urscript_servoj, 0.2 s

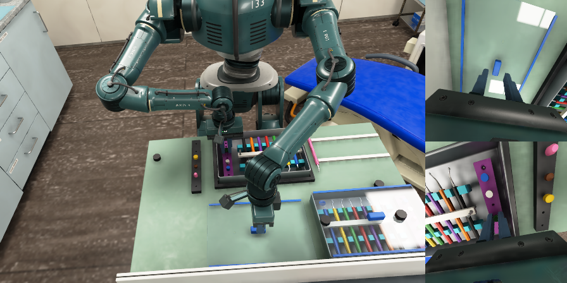R joints 72 24 -99 117 67 -83 -90, 311 -37 885, 0 1 -100, 10 -99 -1, 10. L joints 84 6 -104 48 -85 75 -44, 588 62 909, 0 0 -100, -100 -8 0, 34. Torso joints 456. Base. Camera 995 27 1647, -68 -11 -72, -7 99 -8
servoj([1.2488, 0.4157, -1.7341, 2.0485, 1.1733, -1.4438, -1.5657]) # right
rq_move(231) # right
servoj([1.4624, 0.1019, -1.8119, 0.8296, -1.4761, 1.3109, -0.7613]) # left
rq_move(177) # left
set_torso([0.456])
set_base([0.000, 0.000, 0.0000])

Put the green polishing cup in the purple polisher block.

rq_move(197) # right
set_base([0.000, 0.000, 0.0001])
